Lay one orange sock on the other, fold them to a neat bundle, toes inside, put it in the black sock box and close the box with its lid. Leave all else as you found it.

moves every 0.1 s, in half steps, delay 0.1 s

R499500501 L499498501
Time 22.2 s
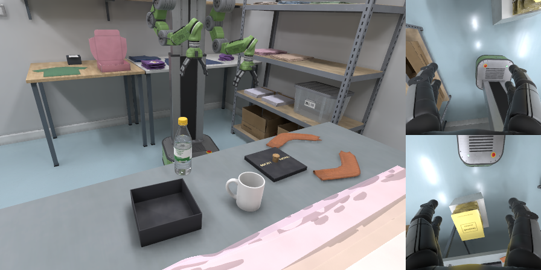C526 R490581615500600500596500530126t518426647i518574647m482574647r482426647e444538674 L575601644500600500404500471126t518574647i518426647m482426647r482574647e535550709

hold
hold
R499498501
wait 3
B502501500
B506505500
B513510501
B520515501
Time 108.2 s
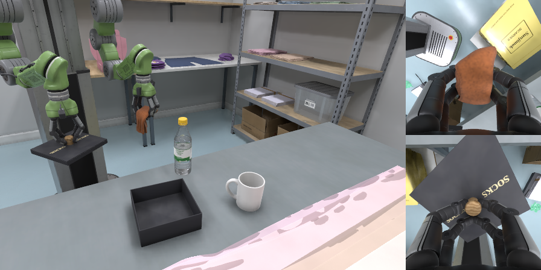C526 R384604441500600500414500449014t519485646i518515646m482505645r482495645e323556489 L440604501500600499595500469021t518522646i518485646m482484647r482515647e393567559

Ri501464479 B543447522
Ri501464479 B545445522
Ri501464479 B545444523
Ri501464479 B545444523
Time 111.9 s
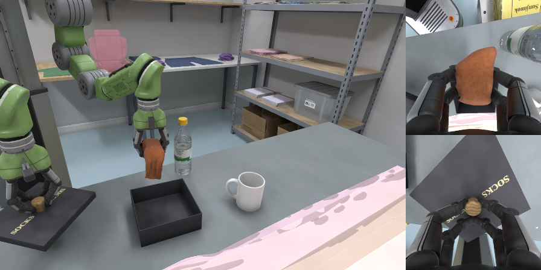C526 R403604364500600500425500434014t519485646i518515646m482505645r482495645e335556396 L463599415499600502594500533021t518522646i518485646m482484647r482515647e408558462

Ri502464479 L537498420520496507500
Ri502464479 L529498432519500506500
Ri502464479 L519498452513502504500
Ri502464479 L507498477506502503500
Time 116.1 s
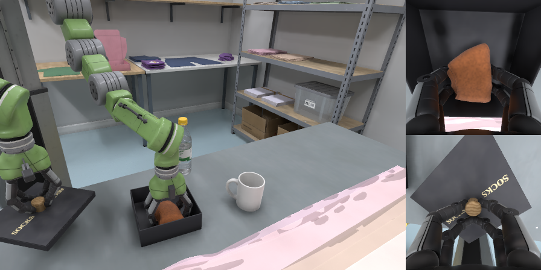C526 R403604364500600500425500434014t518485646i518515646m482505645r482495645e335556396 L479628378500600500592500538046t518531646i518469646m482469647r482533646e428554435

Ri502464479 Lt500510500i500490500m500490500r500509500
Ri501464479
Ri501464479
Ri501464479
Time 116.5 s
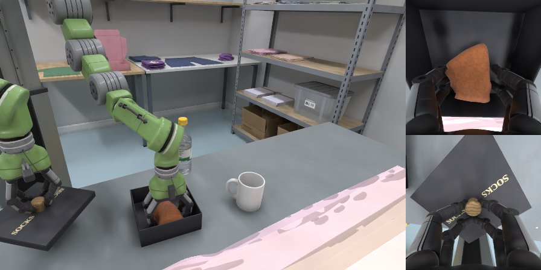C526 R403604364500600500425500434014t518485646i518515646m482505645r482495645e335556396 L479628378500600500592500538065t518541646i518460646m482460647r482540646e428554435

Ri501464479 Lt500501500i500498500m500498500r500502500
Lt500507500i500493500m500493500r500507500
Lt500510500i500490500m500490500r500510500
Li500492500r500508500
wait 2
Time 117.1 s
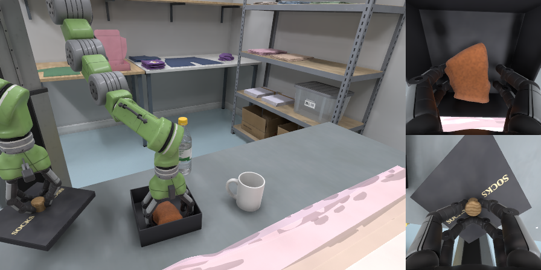C526 R403604364500600500425500434014t518485646i518515646m482505645r482495645e335556396 L479628378500600500592500538083t518550646i518451647m482451647r482549647e428554435

hold
L499484501t500502500i500497500m500498500r500503500
L499468501t500500501i500499500m500499500r500501500
L499448501t500504500i500496500m500496500r500504500
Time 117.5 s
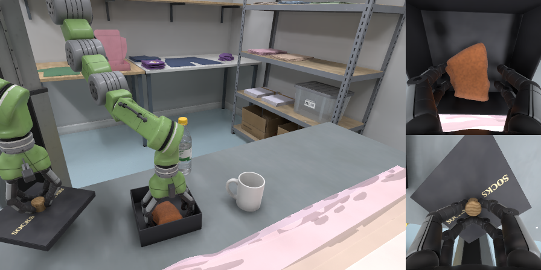C526 R403604364500600500425500434014t518485646i518515646m482505645r482495645e335556396 L479626378500600500592500538088t518552646i518448647m482449647r482552647e428554435

L497436503t500503500
L495430509
L491434519
L484448542
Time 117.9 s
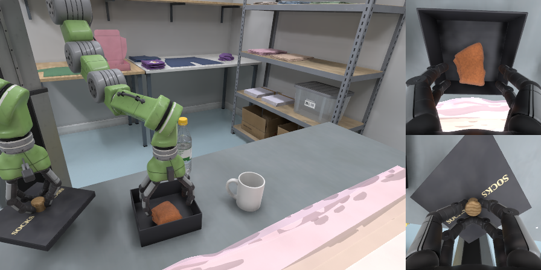C526 R403604364500600500425500434014t518485646i518515646m482505645r482495645e335556396 L479615379501600499592500538093t518555646i518446647m482446647r482554647e427552437

L474464565e474528544
L467474578
L470478578
L475484564
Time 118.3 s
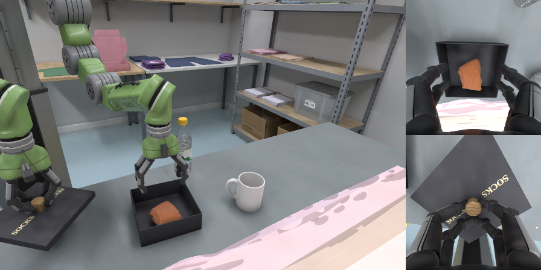C526 R403604364500600500425500434014t518485646i518515646m482505645r482495645e335557396 L474607390501600499592500538094t518555646i518445647m482445647r482555647e420557446

L481488548
L489494527
hold
hold
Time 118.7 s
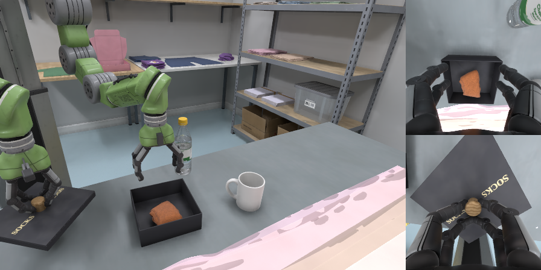C526 R403604364500600500425500434014t518485646i518515646m482505645r482495645e335557396 L470604400501600499593500538094t518555646i518445647m482445647r482555647e416559453

L499498501
L497498503
R510498507500496500500 L489500515
R529498513500492500500 L477502528
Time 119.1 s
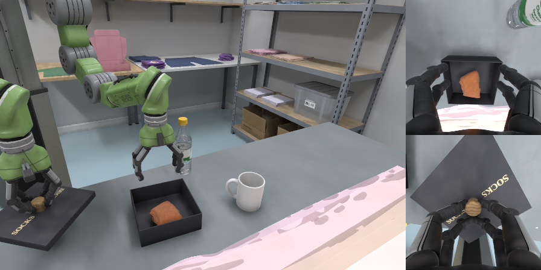C526 R403604364499600500425500434014t518485646i518515646m482505645r482495645e335557396 L469604400500600500593500538094t518555646i518445647m482445647r482555647e416559453

R553498519500486500500 L464506549
R572498525500480500500 L452508565
R586498530500476497500 L446508575
R591498531500474497500 L444508576
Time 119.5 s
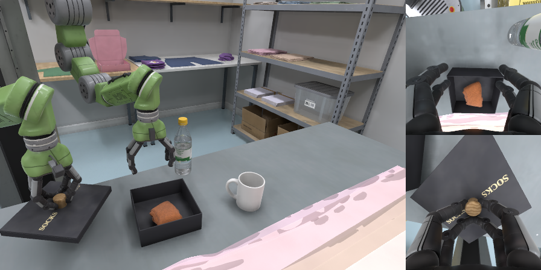C526 R416604368499600500434499425014t518485646i518515646m482505645r482495645e343557393 L461605411501600499592500538094t518555646i518445647m482445647r482555647e408562461

R594496531500474497500 L443510575
R596496530500474497500 L444510574
R596498530500474497500 L452508562
R594498531500472497500t501524488i499464479 L464506546
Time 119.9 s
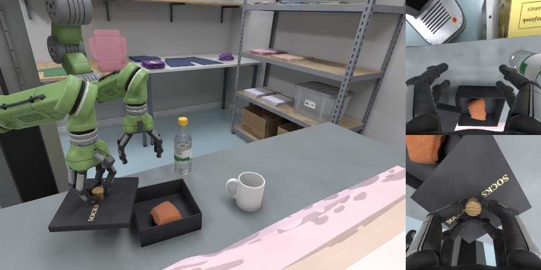C526 R436604375499600500449499414014t518485646i518515646m482505645r482495645e360555390 L450607427501600499592500538094t518555646i518445647m482445647r482555647e394565474

R594498531500472497500i499464479 L482504526
R594500531500474494500i499464478 L492500512
R591502528498478490500i499464479
R585504528495484488500i499464479
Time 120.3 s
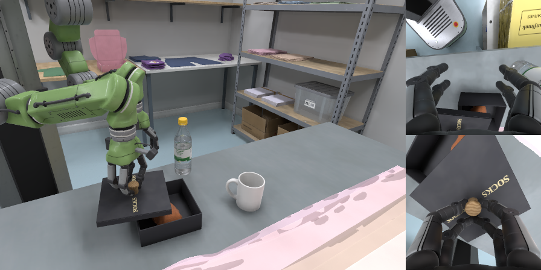C526 R456605382499600499466499406014t519485646i518515646m482505645r482495645e378551390 L447608432500600500592500538094t518555646i518445647m482445647r482555647e389565479

R568502523494490486500i499464479
R548502516495492488500i499464479
R525502509i499464479
R509500502i499464479
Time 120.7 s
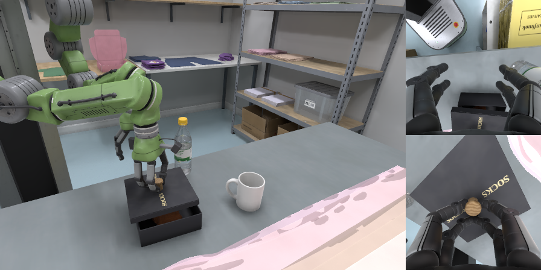C526 R469606386506600496474498404014t519485646i518515646m482505645r482495645e388549392 L447608432500600500592500538094t518555646i518445647m482445647r482555647e389565479

R500498500i499464479 L499500499
R497498500500500497500i499464479
Ri499464479
Ri499464479
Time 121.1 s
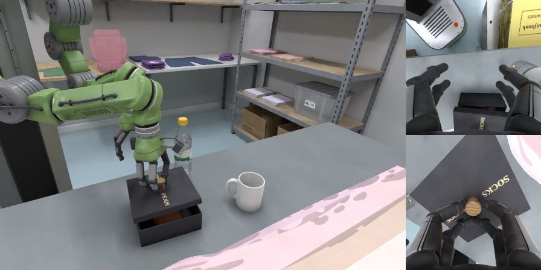C526 R470606386508600496474498404014t519485646i518515646m482505645r482495645e388550392 L447608431500600500592500538094t518555646i518445647m482445647r482555647e389565479

Ri499464479 L497498500
Ri499464479
R497498497i499464479
Ri499464479 L497500497
R497498497i499464479
Ri499464479
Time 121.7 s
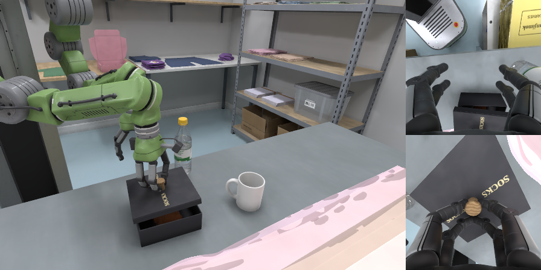C526 R470606386508600496474498404014t519485646i518515646m482505645r482495645e388550392 L446608431500600500592500538094t518555646i518445647m482445647r482555647e389565479

Ri499464478 L497498500
Ri499464478
R497502500i499464478
R497514500500498503500i499464479
R497522500500496503500
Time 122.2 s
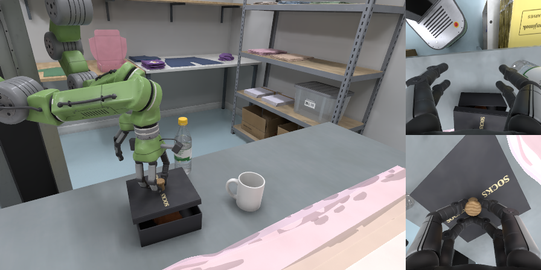C526 R470606386508600496474498404014t519485646i518515646m482505645r482495645e388550392 L446608431500600500592500538094t518555646i518445647m482445647r482555647e389565479

R501522499
R507514495500498500500
R511504494
R510502495501498501500
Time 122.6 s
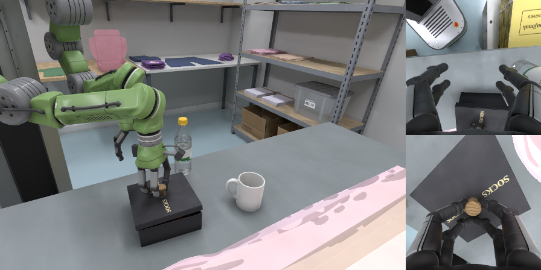C526 R471611385506600496476498403014t519485646i518515646m482505645r482495645e389550392 L446608431500600500592500538094t518555646i518445647m482445647r482555647e389565479

R506508497503500506500
R503516497503500508500
R501518499505500510500
R500516500503500508500
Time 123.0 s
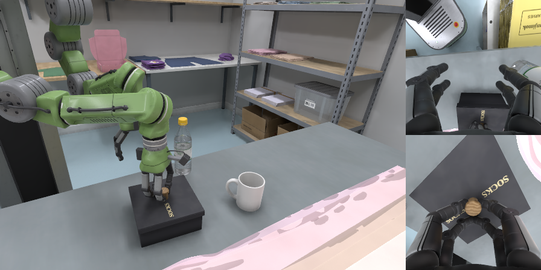C526 R472613385501600498476499403014t519485646i518515646m482505645r482495645e394548391 L446608431500600500592500538094t518555646i518445647m482445647r482555647e389565479

R499506499502500504500
R497500500
hold
hold
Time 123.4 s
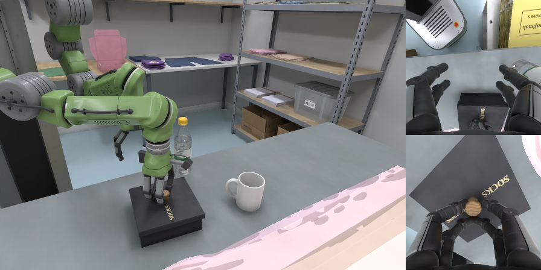C526 R472615384498600500476499403014t519485646i518515646m482505645r482495645e397547390 L446608431500600500592500538094t518555646i518445647m482445647r482555647e389565479

Rt500515493i499477489m500479488r500521488
Rt500503499i500496499m500496499r500504499
Rt500499500i500501500m500501500r500499500
Rt500499500i500501500m500501500r500499500
Rt500498500i500501500m500501499r500499499
Rt500498500i500502500m500502499r500498499
Rt500492500i500508500m500510500r500489500
Rt500484500i500515500m500520501r500480501
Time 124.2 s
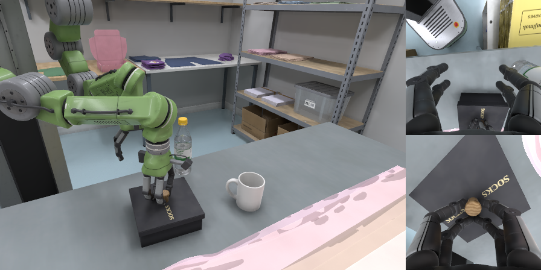C526 R472615385498600499476499403021t519481646i518518646m482508645r482492645e396547390 L446608431500600500592500538094t518555646i518445647m482445647r482555647e389565479

Rt500476500i500523500m500524502r500476502
Rt500476499i500524499m500520501r500481501
Rt500485499i500520499
Rt500501501i500507500m500506500r500492500
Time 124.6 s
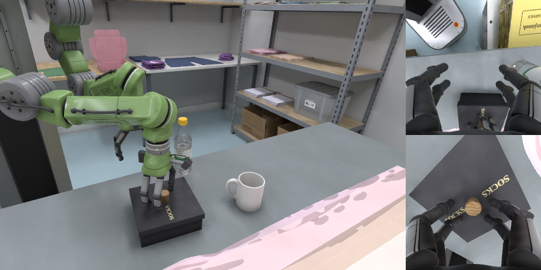C526 R472615385498600499476499403070t519455646i518541646m482532647r482469646e396547390 L446608431500600500592500538094t518555646i518445647m482445647r482555647e389565479

Rt500509501i500494501r500494500
Rt500510501i500490501r500494500
hold
R497500500t500506499i500491499m500492498r500509499
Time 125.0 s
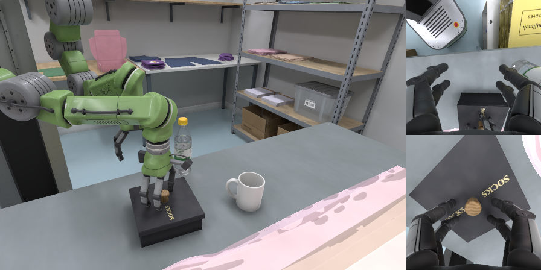C526 R472615384498600499476499403062t519462646i518540646m482535647r482462646e397547390 L446608431500600500592500538094t518555646i518445647m482445647r482555647e389565479

Rt500515497i500478496m500478495r500525495
Rt500520495i500472493m500472492r500531492
R497492500t500498501i500503501m500507501r500495501
R497472500t500488503i500515503m500519504r500482504
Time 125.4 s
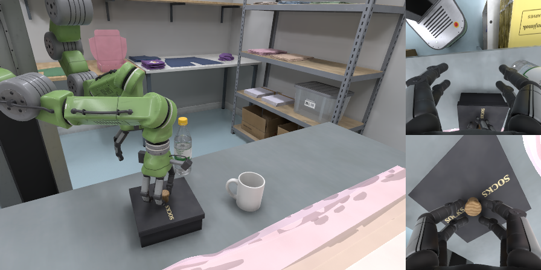C526 R472615385498600499476499403023t519479643i518518642m482514641r482486641e396547390 L446608431500600500592500538094t518555646i518445647m482445647r482555647e389565479

R496452499500500497500i500519504m500521505
R493436496i500509501
R478434486501500499500
R457444470t500494500i500506500m500507500r500493500
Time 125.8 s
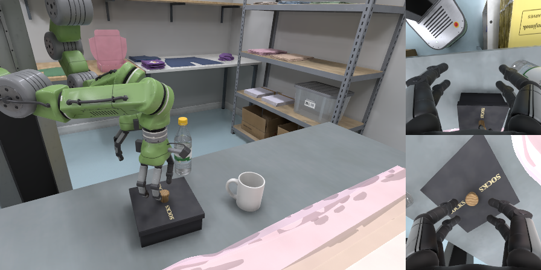C526 R471605384500600500476500403056t519464647i518536646m482535647r482465646e395545390 L446608431500600500592500538094t518555646i518445647m482445647r482555647e389565479

R435462455t500493500i500507500m500508500r500492500
R425476449
R428486451
R441490461
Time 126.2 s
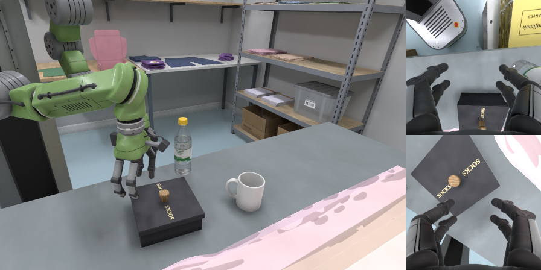C526 R458597375501600500476500403068t519458647i518542646m482542647r482458646e384546388 L446608431500600500592500538094t518555646i518445647m482445647r482555647e389565479

R462494474
R481498488
hold
hold
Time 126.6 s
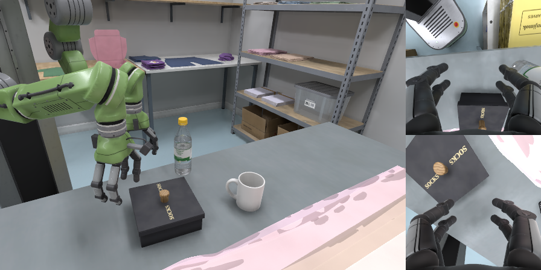C526 R452596370500600500476500403069t519458647i518543646m482543647r482457646e377546386 L446608431500600500592500538094t518555646i518445647m482445647r482555647e389565479

hold
R497498500
hold
hold
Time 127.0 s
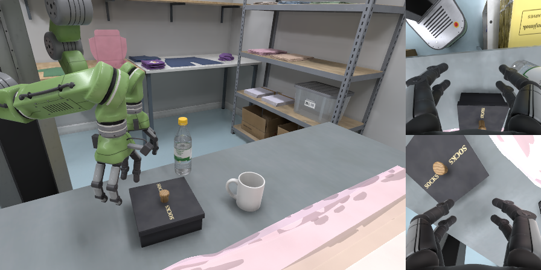C526 R452596370500600500476500403069t519458647i518543646m482543647r482457646e378546386 L446608431500600500592500538094t518555646i518445647m482445647r482555647e389565479

hold
hold
hold
hold
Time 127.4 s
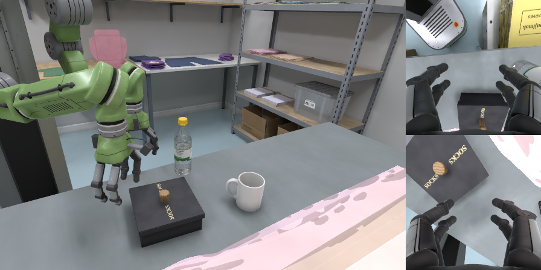C526 R452596370500600500476500403069t519458647i518543646m482543647r482457646e378546386 L446608431500600500592500538094t518555646i518445647m482445647r482555647e389565479

done
